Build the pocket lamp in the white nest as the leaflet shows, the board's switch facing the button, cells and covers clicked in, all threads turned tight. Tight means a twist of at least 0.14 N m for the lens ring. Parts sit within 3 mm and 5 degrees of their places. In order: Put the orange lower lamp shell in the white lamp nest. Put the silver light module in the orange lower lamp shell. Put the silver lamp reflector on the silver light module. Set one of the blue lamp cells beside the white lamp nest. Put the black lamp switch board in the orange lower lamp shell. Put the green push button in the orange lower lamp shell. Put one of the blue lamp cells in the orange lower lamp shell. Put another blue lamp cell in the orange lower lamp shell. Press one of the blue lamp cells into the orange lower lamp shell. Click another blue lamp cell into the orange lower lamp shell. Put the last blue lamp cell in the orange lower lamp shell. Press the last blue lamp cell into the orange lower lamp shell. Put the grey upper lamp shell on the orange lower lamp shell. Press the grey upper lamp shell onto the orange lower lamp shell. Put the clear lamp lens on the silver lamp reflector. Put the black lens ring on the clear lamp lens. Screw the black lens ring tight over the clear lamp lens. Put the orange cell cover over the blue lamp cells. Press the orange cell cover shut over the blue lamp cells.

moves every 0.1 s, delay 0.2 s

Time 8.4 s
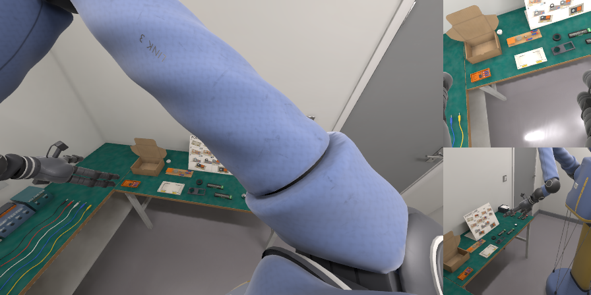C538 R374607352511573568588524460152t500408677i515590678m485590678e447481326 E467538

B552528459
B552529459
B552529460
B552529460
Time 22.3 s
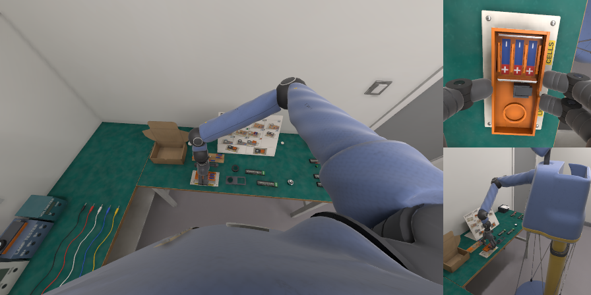C555 R472724349500600500493500400051t500462665i515536665m485536665e565591376 E495555

R494507499501501501500
R493510499501501502500
R496506499
R498501499
hold
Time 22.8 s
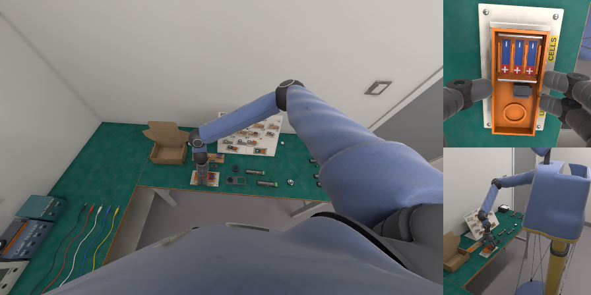C555 R470727349499600501492501400051t500462665i515536665m485536665e564594376 E495555

hold
R499500498
R499502498
R499505499
R499508499
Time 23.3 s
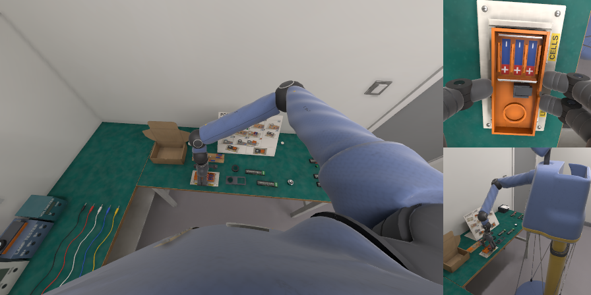C555 R469727349499600501492501400051t500462665i515536665m485536665e564594375 E495555

R499507499
R499505500t500505498i500496499m500496499
Rt500502500i500499500m500499500
Rt500499501i500501501m500501501
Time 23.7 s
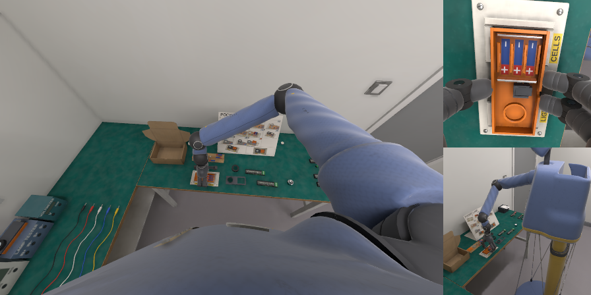C555 R469730349499600501492500400051t500462665i515536665m485536665e564596375 E495555

R499500499t500498504i500502504m500502504
Rt500499504i500503505m500503505
hold
Ri500502503m500501502
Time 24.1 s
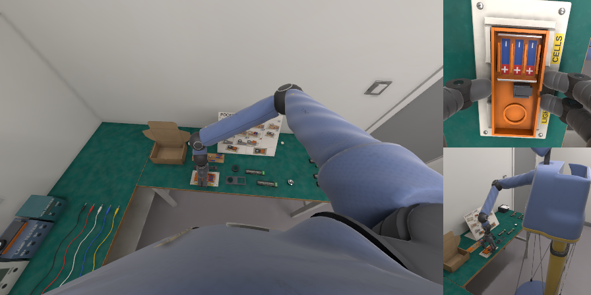C555 R469731349499600501492501400054t500461666i515538667m485538668e564597375 E495555

Rt500498502m500501502
Ri500503503
hold
Rt500498501
R500503499i500504502
R500502499m500502501
